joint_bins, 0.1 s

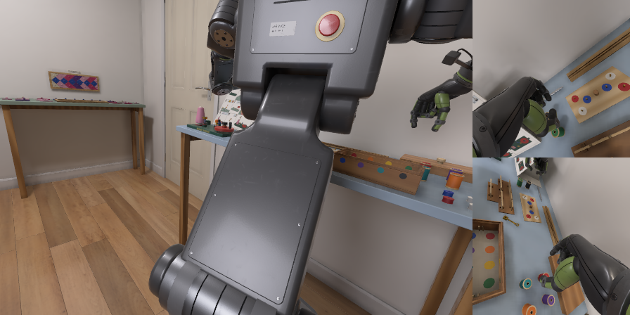R joints 114 98 -117 132 86 -53 -1, 348 -310 965, 0 0 -100, 81 58 0, 33, tips 16 14 124, 15 80 125, 6 44 74, -10 40 66, -21 40 59. L joints 57 35 -58 108 42 -82 44, 519 106 936, 0 0 -100, -96 28 0, 9, tips 18 -30 106, 18 -64 108, 6 -43 74, -10 -40 66, -22 -39 59. Torso joints 423. Base. Camera -509 -123 1005, 85 44 -28, 48 -87 9

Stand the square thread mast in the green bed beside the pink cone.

128 128 128 128 128 128 128 88 128 128 128 128 128 128 128 128 128 128 128 128 128 128 128 128 128 128 128 128 128 128 24 128 128 128 128 128 128 128 128 128 128 128 128 128 128 128 128 128 128 128
